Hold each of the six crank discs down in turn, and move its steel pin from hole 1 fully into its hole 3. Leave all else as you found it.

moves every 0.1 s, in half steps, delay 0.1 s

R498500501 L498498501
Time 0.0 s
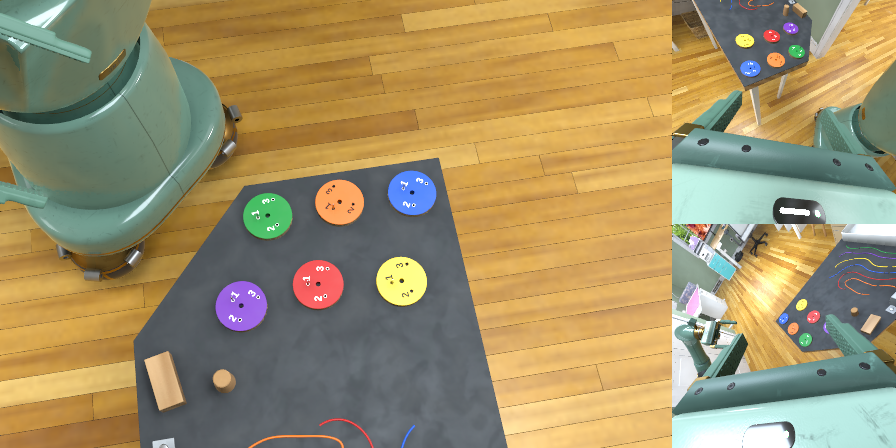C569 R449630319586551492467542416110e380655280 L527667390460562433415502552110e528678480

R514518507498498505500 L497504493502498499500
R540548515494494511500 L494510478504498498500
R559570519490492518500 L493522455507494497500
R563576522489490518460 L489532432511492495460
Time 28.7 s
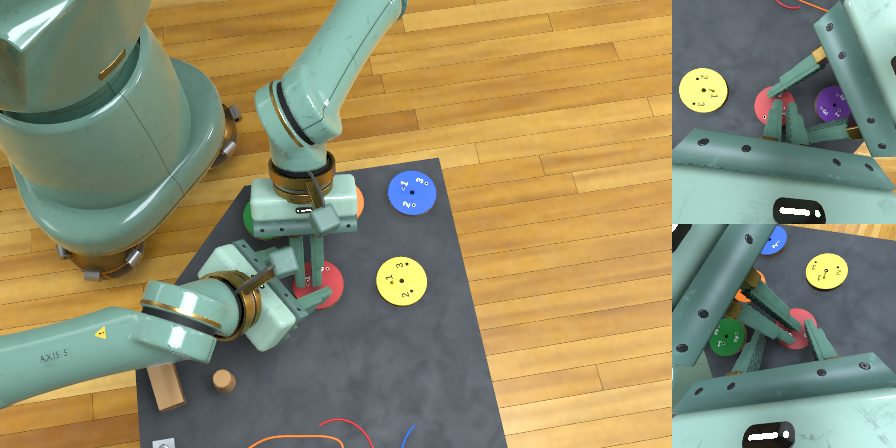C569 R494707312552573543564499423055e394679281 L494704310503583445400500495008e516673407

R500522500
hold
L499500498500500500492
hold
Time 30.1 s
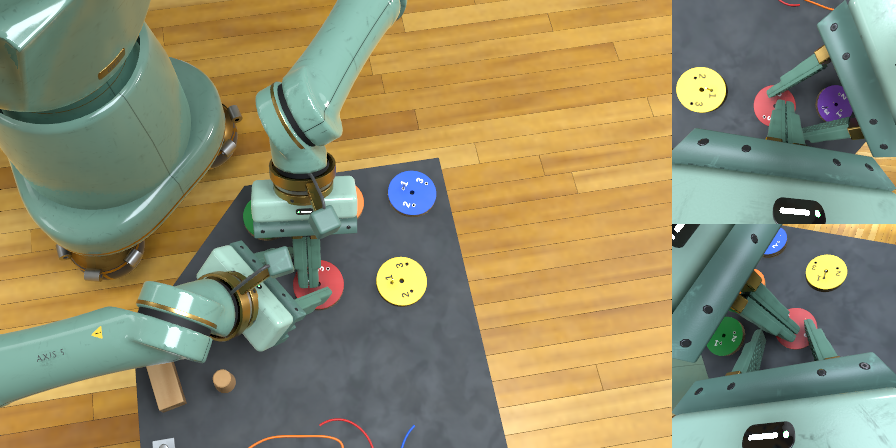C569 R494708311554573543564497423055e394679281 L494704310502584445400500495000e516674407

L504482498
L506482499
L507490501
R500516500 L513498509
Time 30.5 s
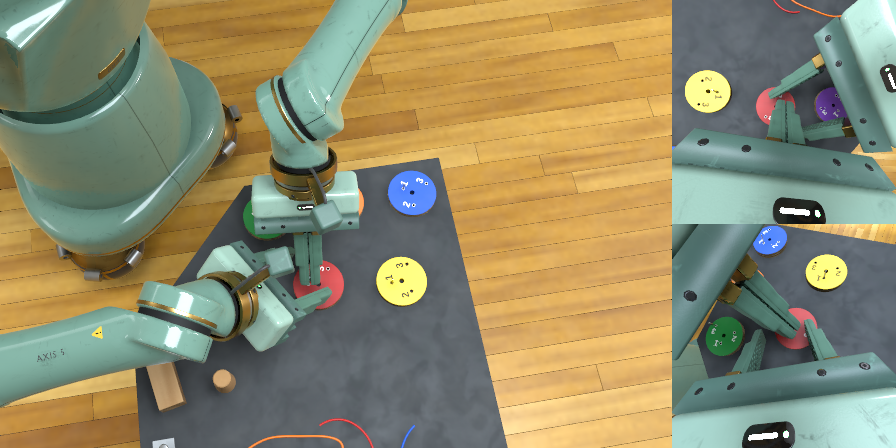C569 R494708311554573543564497423055e394679281 L495701310503583445400500495001e517672407

R501512502 L521500517
R501508502 L524502520
R499504503 L522504519
L514506511
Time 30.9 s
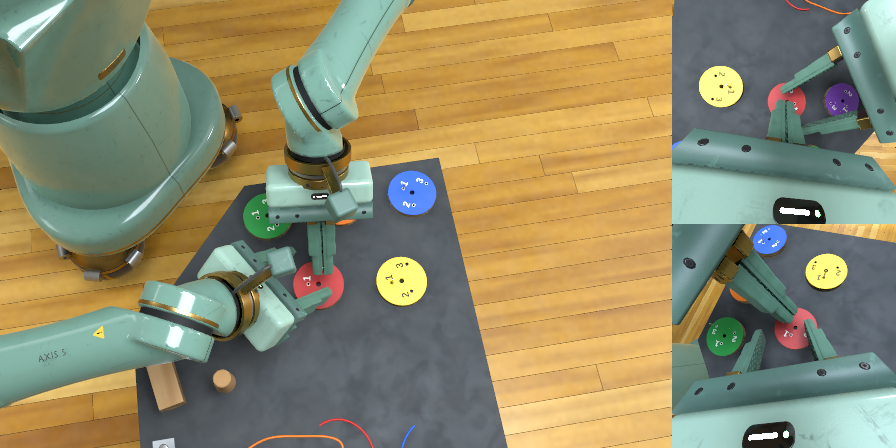C569 R494708312553573543564498423056e394679281 L499701314503583445400500495001e520672411

L507504506
L501502502
hold
hold
L500500500
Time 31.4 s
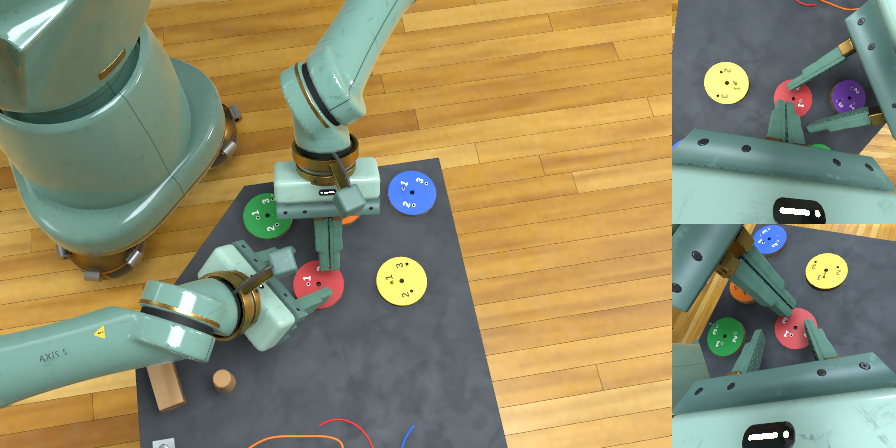C569 R494707312553574543564499423056e394678281 L500702314503583445400500495001e520673412

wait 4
L496500502
hold
hold
hold
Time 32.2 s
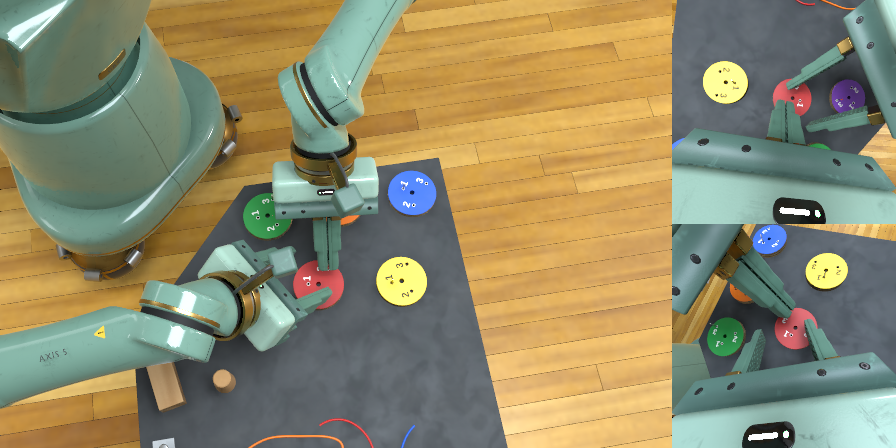C569 R494707312553573543564499423056e394678281 L500702314503583445400500495001e520673412

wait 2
L500504500
L500506500
L500510500
L501512502
hold
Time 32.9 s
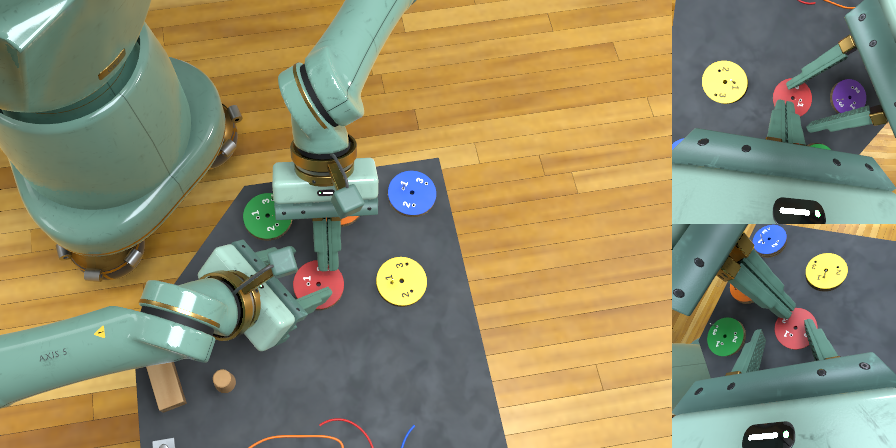C569 R494707312553574543564499423056e395678281 L500703314503583444400500495001e520674413

hold
hold
L500512500
L500514500
L500516500
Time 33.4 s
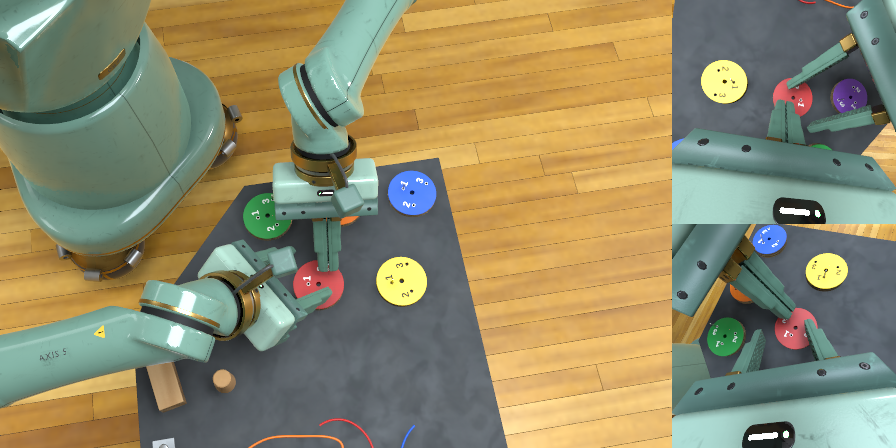C569 R494707312553574543564499423056e395678281 L500704314503583444400500495001e520674413

L501518502
hold
hold
L501508502e497508497
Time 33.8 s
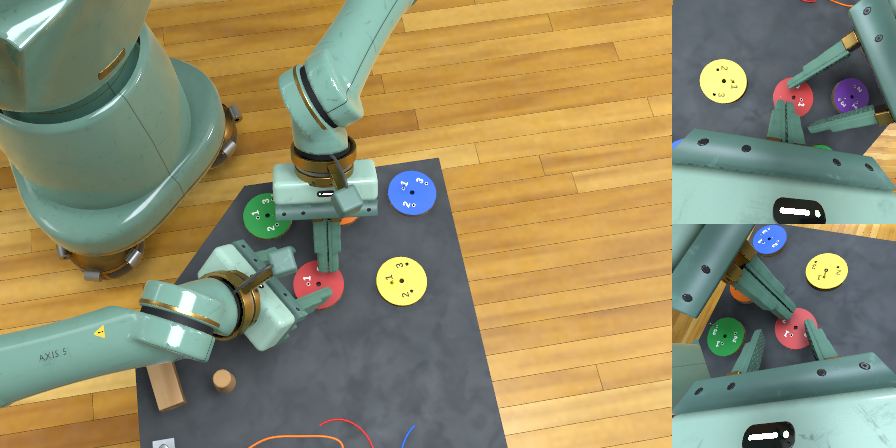C569 R494707312553573543564499423056e395678281 L500704314503583444400500495001e521675413

L500504500503500501510
L500502500503500501508
hold
hold
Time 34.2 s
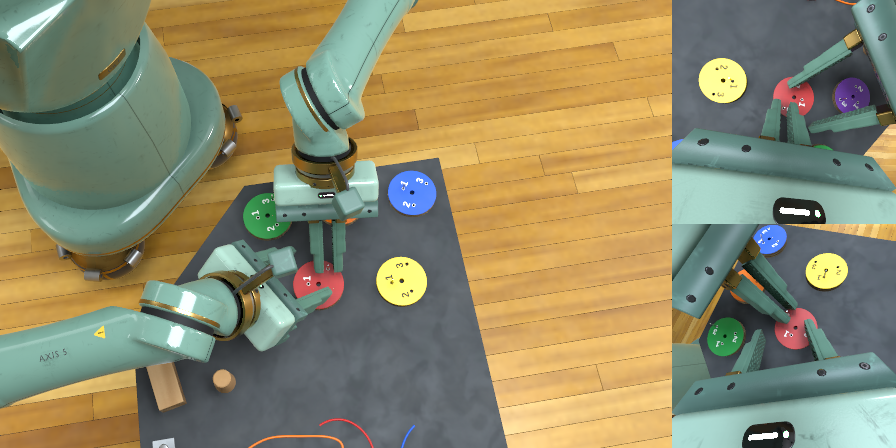C569 R494707312553573543564499423056e394678281 L500705314503583445400500495008e520675413

hold
hold
R498486501 L500486500
R500470500 L503474501500502500500
R509466496500496500500 L511472499497510499500
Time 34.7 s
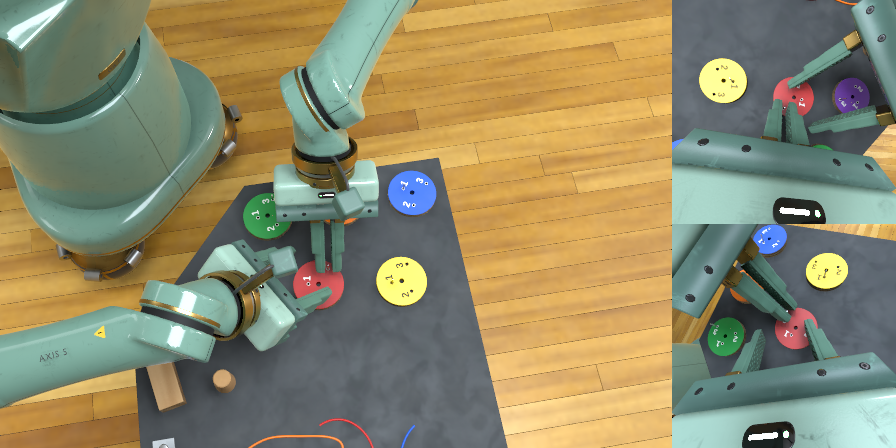C569 R494706311552574543564500423056e395677281 L500703314503583445400500495008e520674412

R518478492500492500500 L523482496497520499500
R538486487501486502500 L537488490496528502500
R554490488500484500500 L545490488496536502500
R566494494500484500500 L548494489494538501500
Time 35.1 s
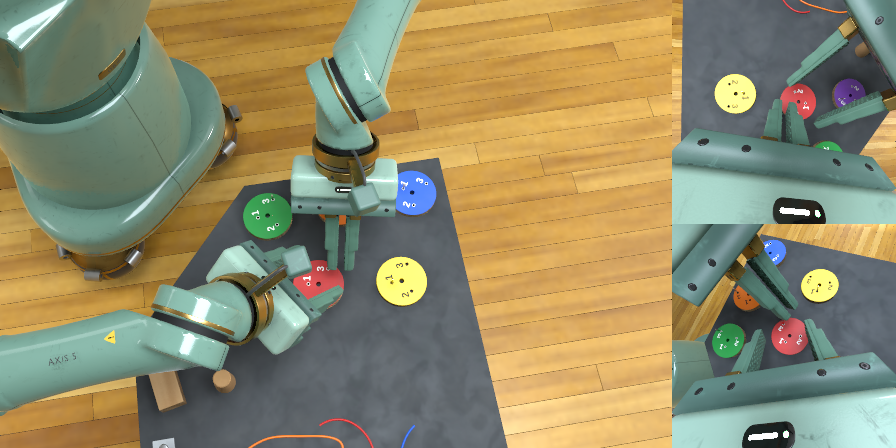C569 R500701309548574547570500428056e405675282 L506699313493582444401500511008e521673413

R565498499500484500500 L546496490494538501500
R560500501499486498500 L540502491495534502500
R551504505499490498500 L534502493496528500500
R539506508499492498500 L524504495497520499500
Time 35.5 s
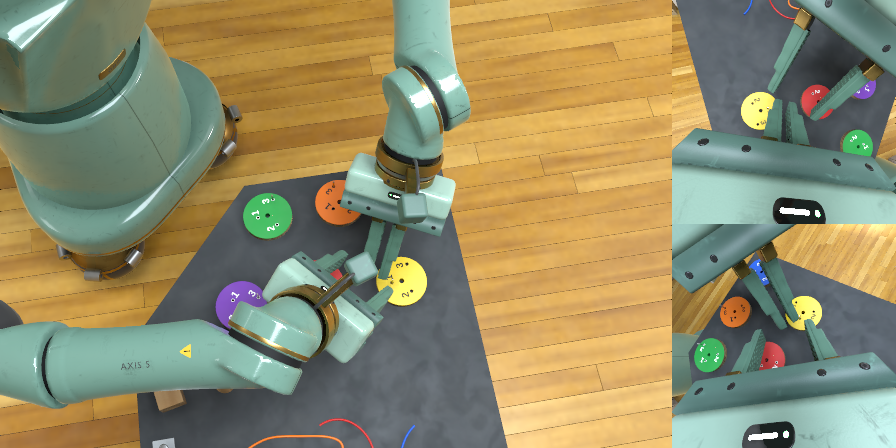C569 R513701309543574552577500436056e420672288 L515699311478580445407499536008e520672411

R527506510 L516504497497514499500
R515504504500498500500 L508504498
L502502499500502500500
hold
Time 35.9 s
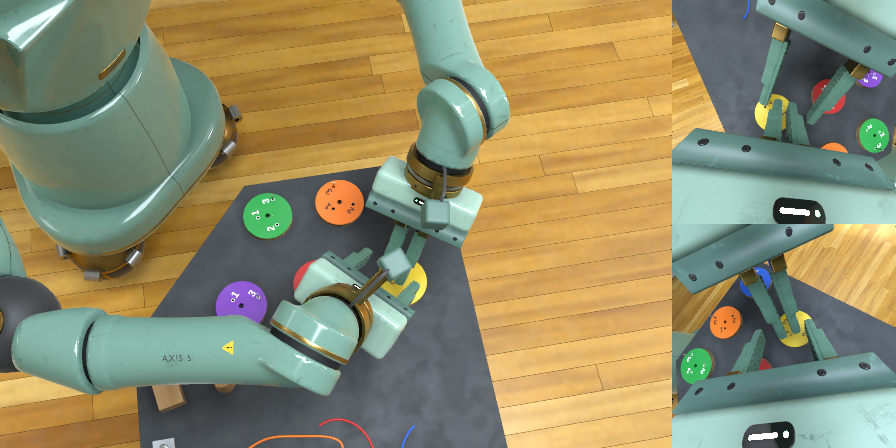C569 R518703310541573554579500439056e425672291 L519700310473580446410500544008e518671410

hold
hold
R501508506 L500502500
R503516512 L500508500
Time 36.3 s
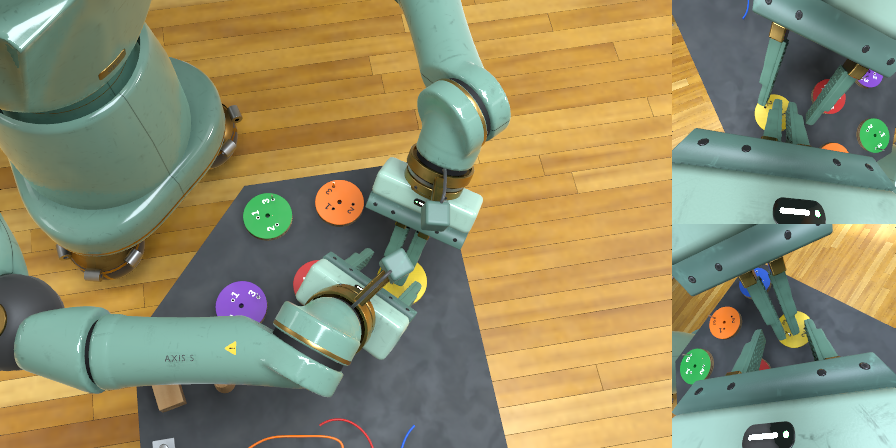C569 R518703310541574554579500439056e425672291 L519700310473580446410500544008e518671409

R503520512 L500514500
R501518506 L500516500
R501522502 L500514500
R502526499 L500510500
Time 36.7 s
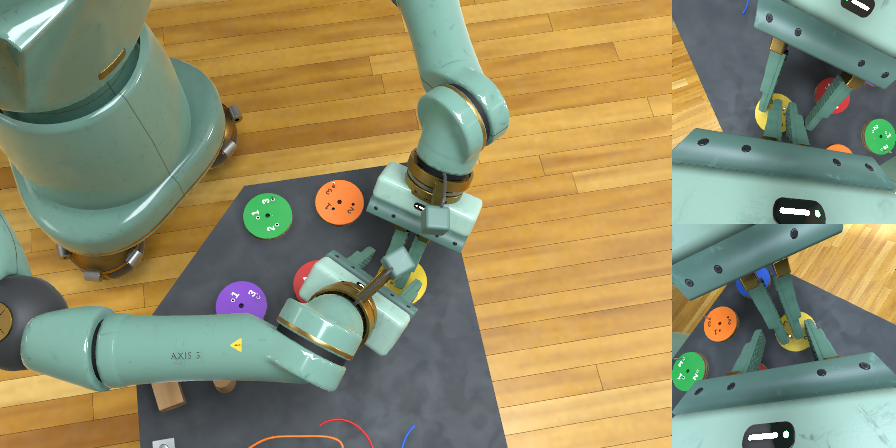C569 R519707312541574554579500439056e425675291 L519703310473580446410500544008e518673409

R500522500
hold
L501502497
L501500497500502500492
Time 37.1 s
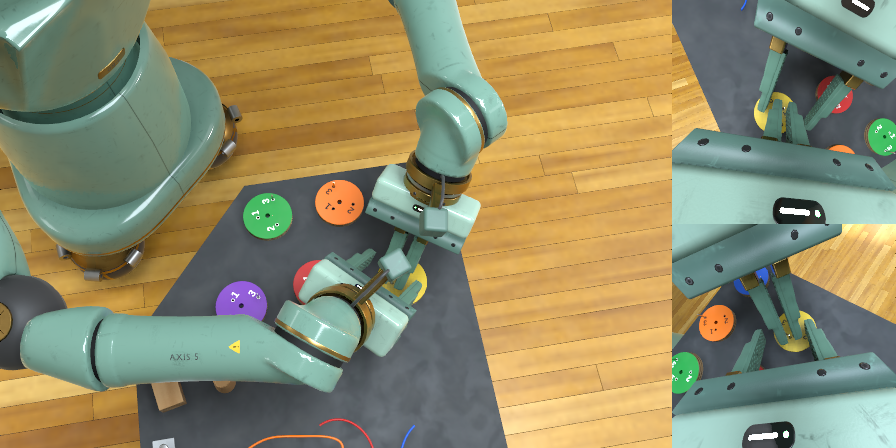C569 R519708312543573554579498439055e425675291 L519704310473580446410500544008e518673409

hold
L502500499500500500500
hold
hold
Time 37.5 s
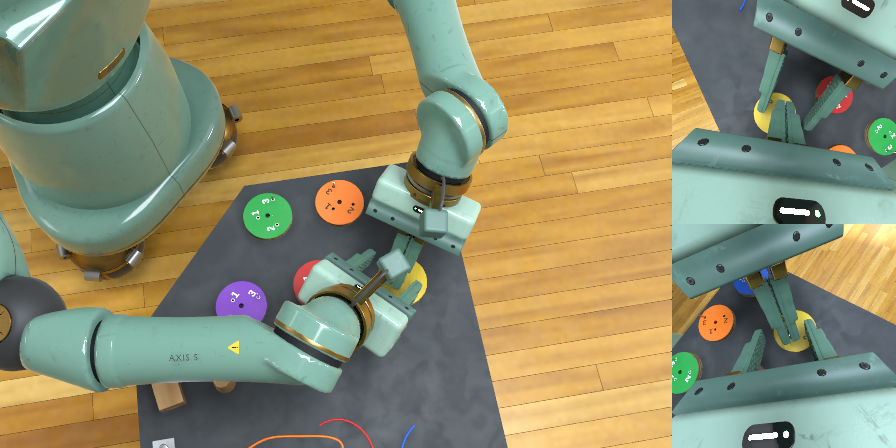C569 R519708312543572554579498439055e424676291 L519704310473580446411500545001e518673409

hold
L502496499
L503492501
L503486501
L503482501
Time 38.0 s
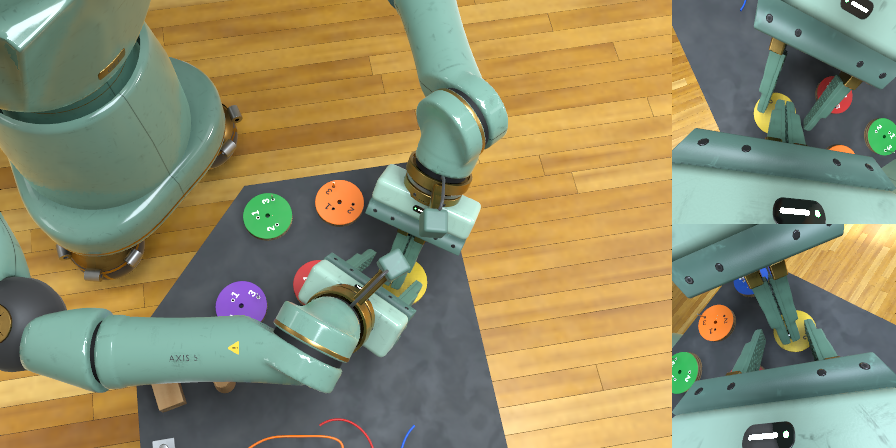C569 R519708312543572554579498439055e424676291 L519703310473580446411500545001e518673409

L503482501
L505492502
R498516501 L511496510
R498512501 L518500520
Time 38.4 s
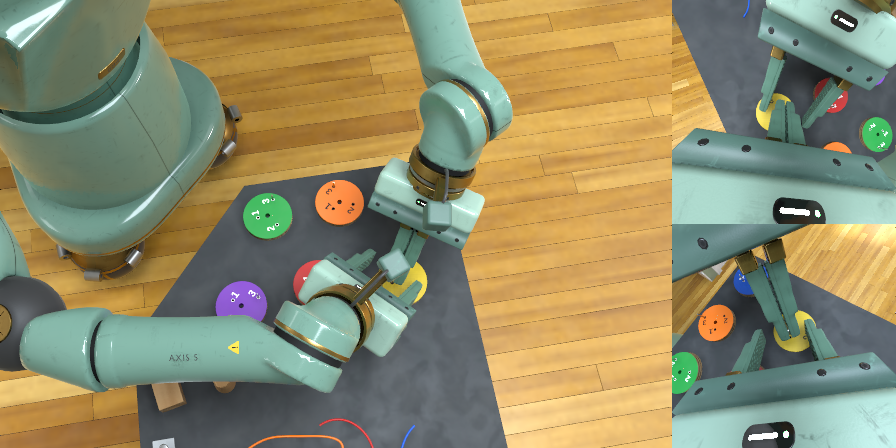C569 R519708312543573554579498439056e424676291 L520701311473580446411500545001e519671410

R498508501 L520502524
R498504501 L519506522
L510506513
L505504506
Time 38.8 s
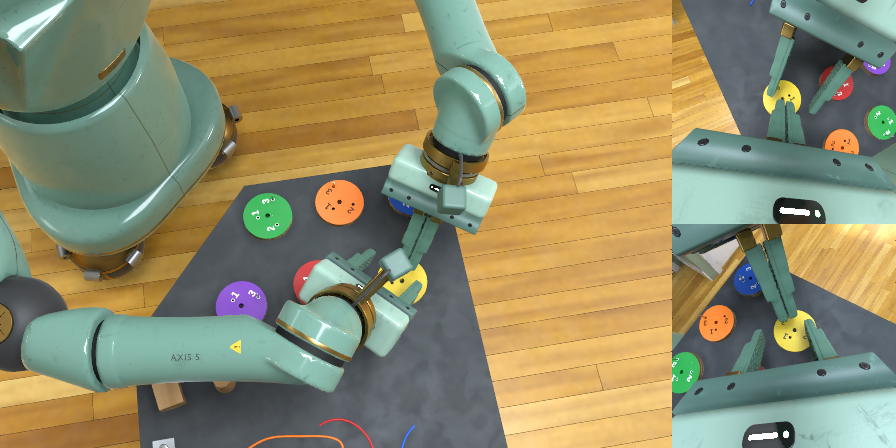C569 R519708312542573554579499439055e425675291 L524702315473580446411500545001e521672414

L499502503
hold
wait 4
L497502499
L497504499
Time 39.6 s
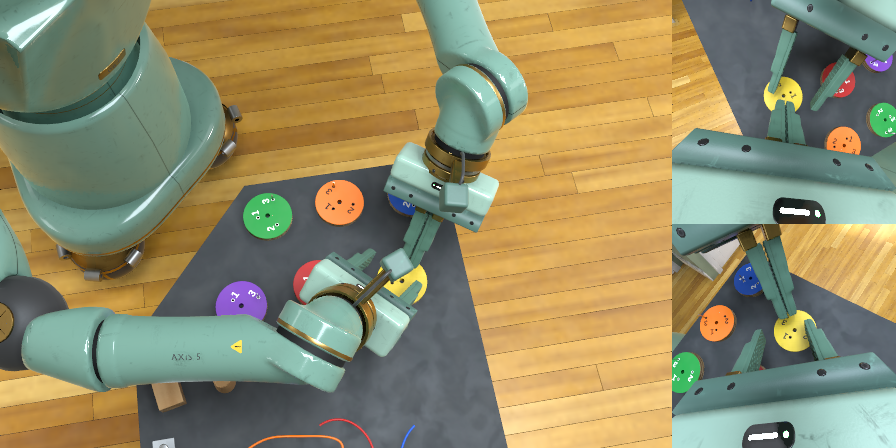C569 R519708312542573554579499439055e425675291 L524702315473580446411500545001e522673414

L498506501
L501510502
L500512500
L500510500
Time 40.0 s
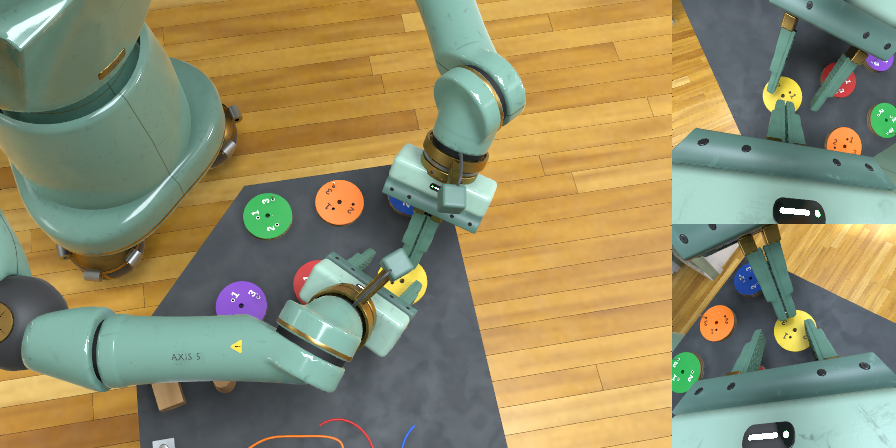C569 R519707312542573554579499439056e425675291 L523703315473579446411500545001e522673415

hold
hold
hold
L501510502
L501514502
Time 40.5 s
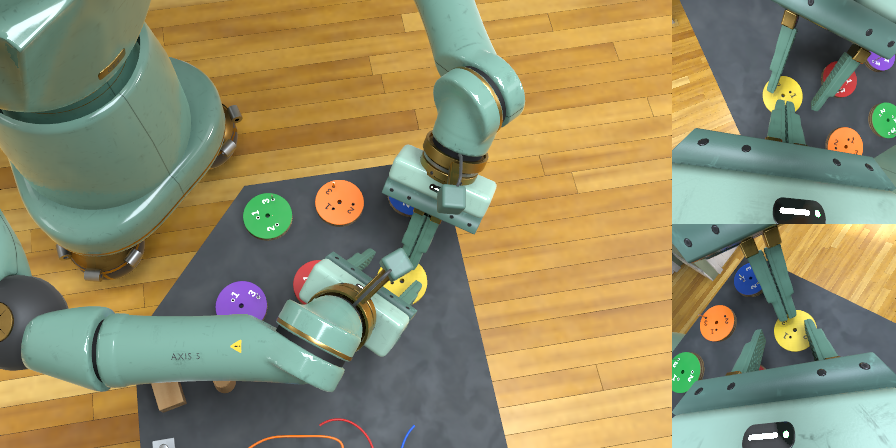C569 R519708312542573554579499439056e425675291 L523703315473579445411500545001e522674415

L501516502
L501518502
hold
R498504501
hold
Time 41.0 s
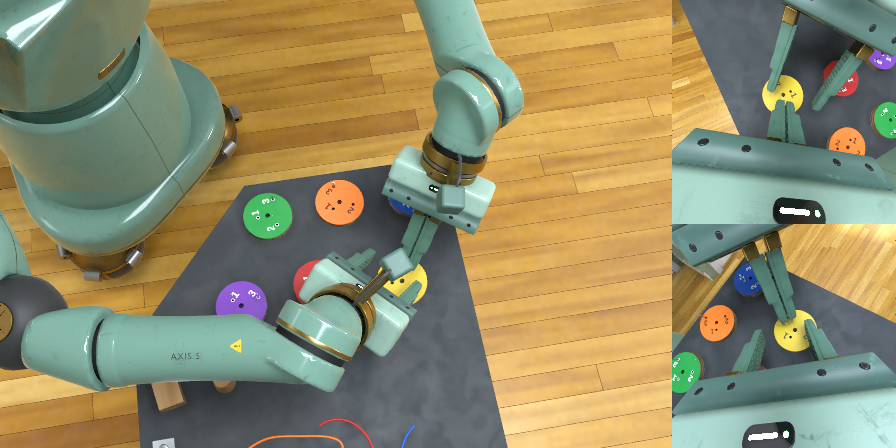C569 R519708312542573553579499439056e425675291 L523704315473579445411501545001e522675415

hold
L503508501
L503502501503500501510
L501502502502500499508
L498496501
hold
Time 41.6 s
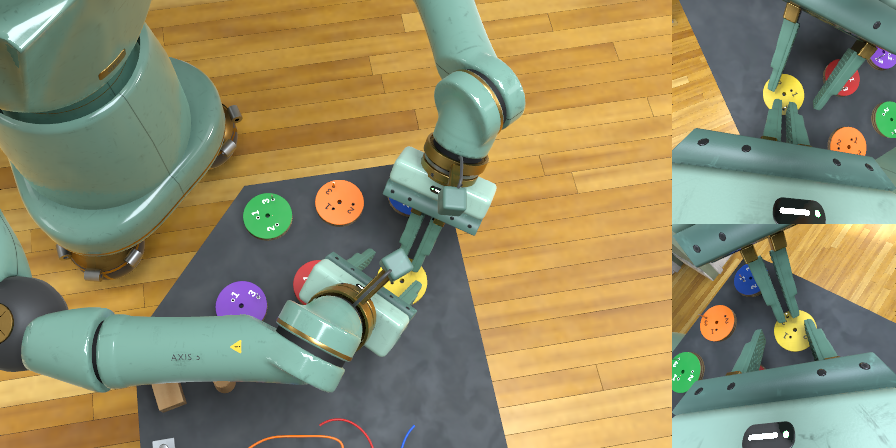C569 R519707312542573554579499439055e425675291 L523704315473579446411500545008e522674415

hold
L500500500
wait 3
R498486501 L500488500
R499470503499502503500 L501476506502496499500
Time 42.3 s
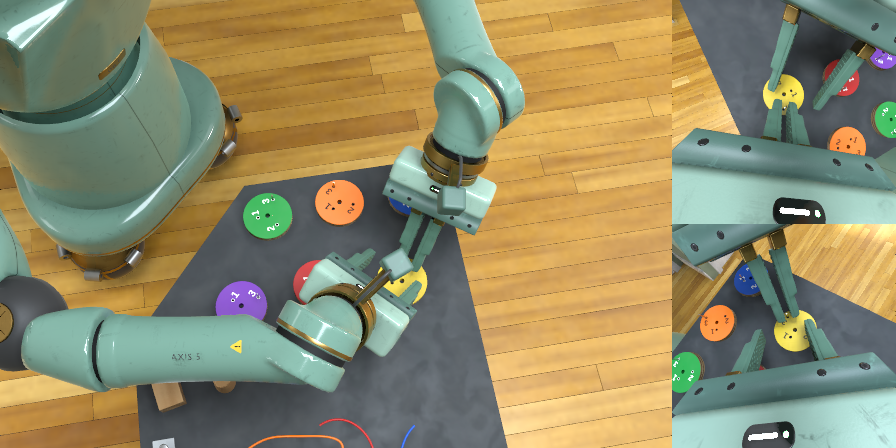C569 R519707312541573554579500439056e425674291 L524704315473580446411500545008e522674415

R505466515497508503500 L505472540504484500500
R512476527495518504468 L508478575506470499500e541510580
R523488540494526507500 L506488585506462499500
R527492549492534510500 L498494573508462498500
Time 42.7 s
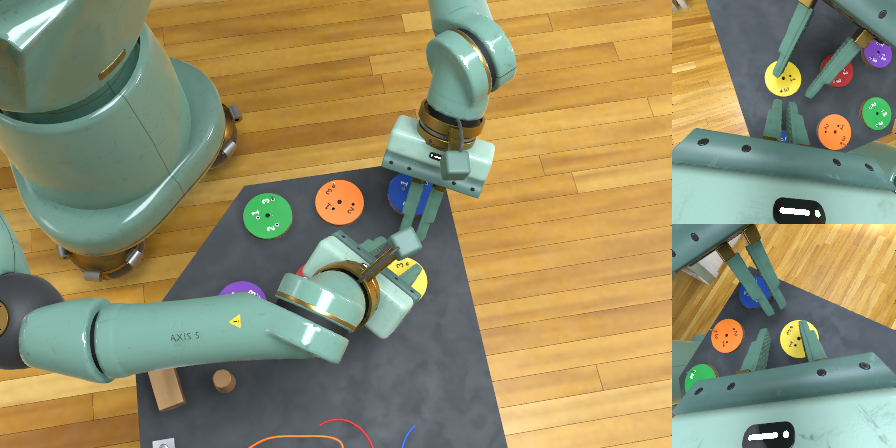C569 R522702316545576546571501430024e426672291 L525699327484581444404500528008e528674428

R529494553492536510500 L493496561509462500500
R528498551492536510500 L490498555509462500500
R524504544493532510500 L490502544509462500500
R519504537494526507500 L492504535508462498500
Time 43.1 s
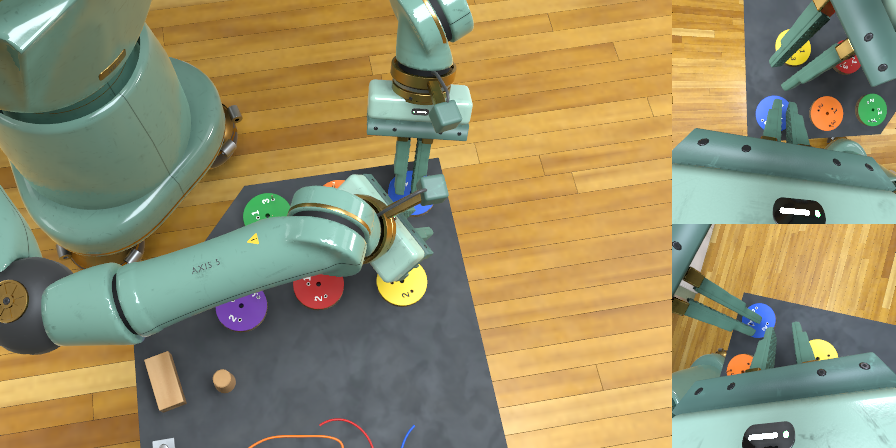C569 R528702327548582530552501414024e432668295 L523699339499584447400499500008e531673437

R512504525496518506500 L494506516508470498500
R507508516497512503500 L499508503506480499500
R506506508498506501500 L500506496504488498500
R502502504498504501500 L500502500
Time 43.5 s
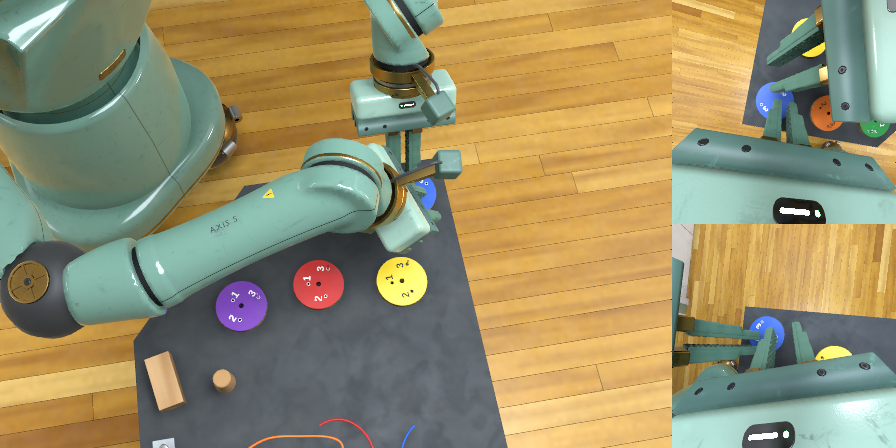C569 R530703331549584523543500410024e435667298 L523701340509587451401500483008e531672437

R499498503
hold
hold
hold
R497506503 L501502502
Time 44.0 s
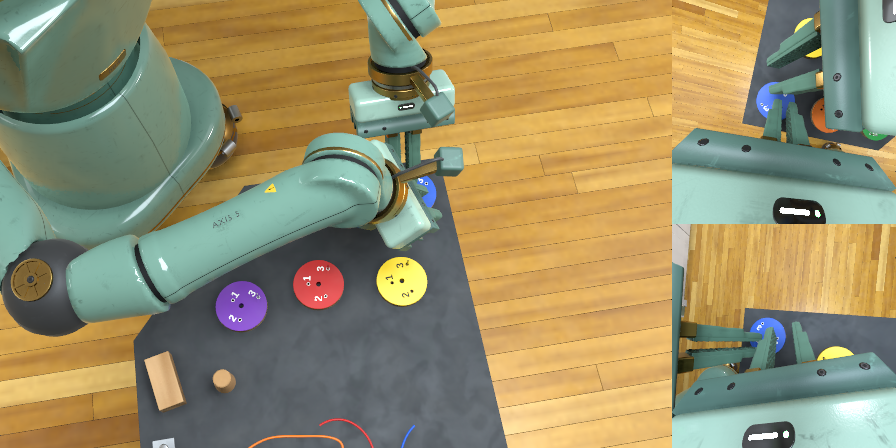C569 R530703331548585522542500409024e435667298 L523701340509587451402501483008e531672437

R498516505 L503506501
R498520505 L503512501
R500518504 L500516500
R501522502 L500514500
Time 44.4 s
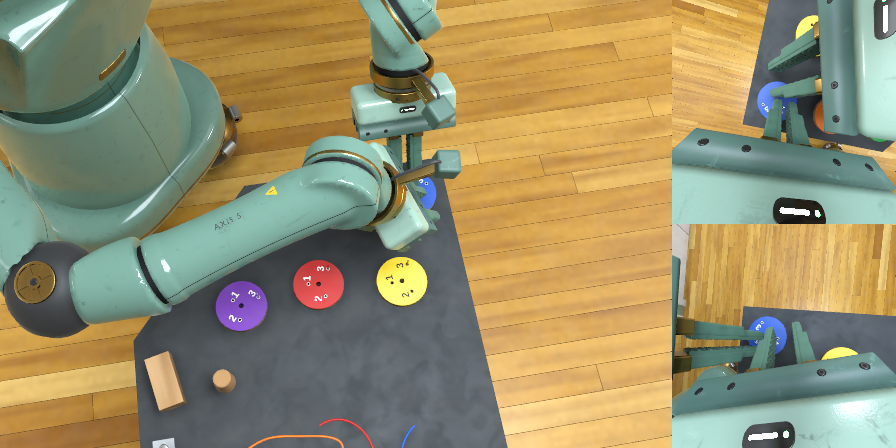C569 R530707332548585522542500409024e435669298 L524703340509587451402501483008e531673437

R502526499 L500510500
R500524500
hold
hold
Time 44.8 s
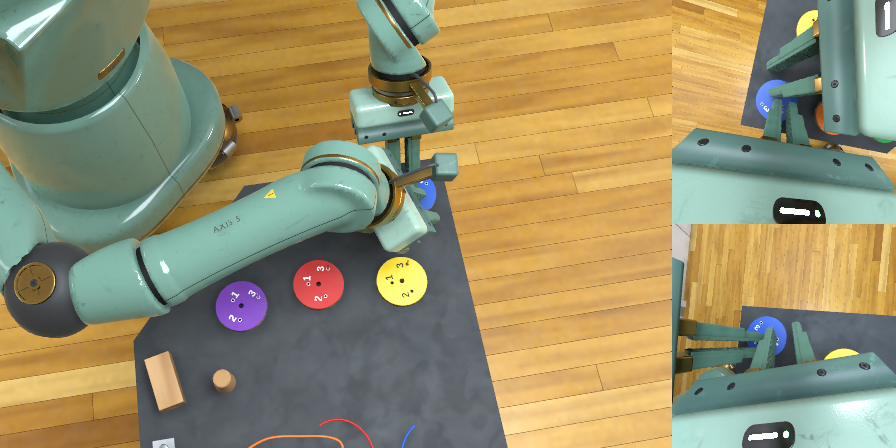C569 R530708332550584523542500409023e435670298 L524704340509587451401501483008e531674437

L502500499501500502492
hold
hold
hold
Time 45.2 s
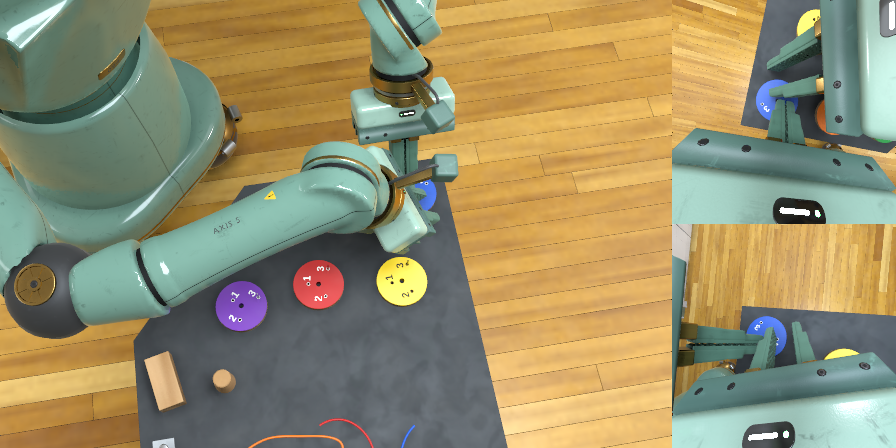C569 R530708332550584523542500409023e435670298 L524704340508587451401500483001e531674437

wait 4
L504498498
hold
hold
L504494498
L504490498
L504484498
L504482498
